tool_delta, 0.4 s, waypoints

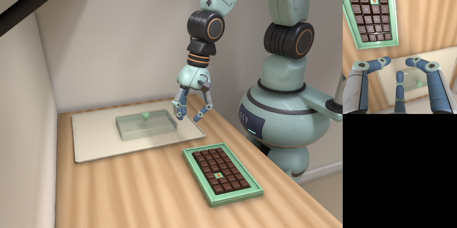R 49 363 662, -16 98 -11, -95 -12 30, 35, tips 0 -31 145, 19 12 145, -20 12 145. Base. Camera 484, 1 48 88, 100 -2 0

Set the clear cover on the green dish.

R456594500493498557505t500503501i505503502m495503502 B500500500
